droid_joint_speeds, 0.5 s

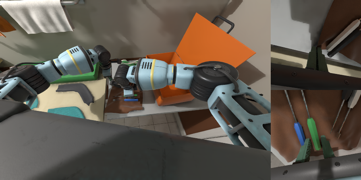R joints 107 -7 -104 76 78 -83 -17, 460 78 802, 10 -14 -98, 97 24 7, 27. L joints 93 39 -79 82 73 -84 -30, 567 255 800, 1 0 -100, -95 -31 -1, 2. Torso joints 415. Base. Head 9 57. Camera 178 11 1308, 53 9 -84, 16 -99 0

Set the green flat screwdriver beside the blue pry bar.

[0.00, -0.01, 0.00, -0.03, 0.00, 0.00, -0.02, 0.76, 0.00, 0.00, 0.00, 0.00, 0.00, 0.00, 0.00, 1.00, 0.000, 0.000, 0.000, 0.000, 0.00, 0.00]
